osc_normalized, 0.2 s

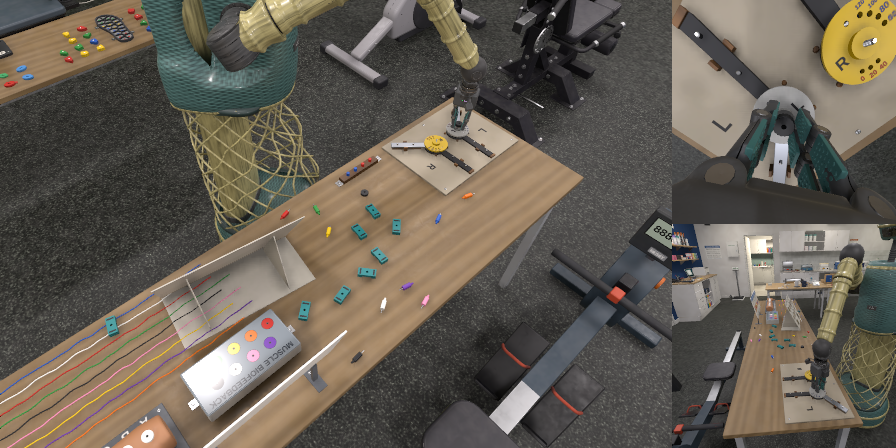R 815 35 66, 0 0 -100, -98 18 0, 24. Base. Camera 605 -1424 1232, -11 60 -79, 98 19 0

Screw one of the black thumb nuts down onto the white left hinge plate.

[-0.001, -0.002, -0.001, -0.001, 0.000, 0.029, 0.30, 0.000, 0.000, 0.000]
